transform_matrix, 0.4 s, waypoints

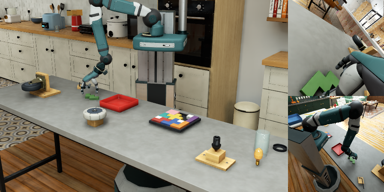R 183 -379 893, -4 -1 -100, 33 -94 0, 48, tips 15 4 124, 15 91 126, 6 43 74. Base. Camera 2084 397 1561, -92 -20 -33, -21 98 -1
matrix: 0.942 0.333 -0.041 0.183 0.333 -0.943 -0.010 -0.379 -0.042 -0.004 -0.999 0.893; gripper: 0.048; thumb: 0.015 0.004 0.124; index: 0.015 0.091 0.126; middle: 0.006 0.043 0.074
base: 0.000 0.000 0.000

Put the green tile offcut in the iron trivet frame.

matrix: 0.941 0.335 -0.042 0.182 0.335 -0.942 -0.013 -0.380 -0.044 -0.001 -0.999 0.893; thumb: 0.015 0.003 0.124; middle: 0.006 0.044 0.074
base: 0.000 0.000 0.001
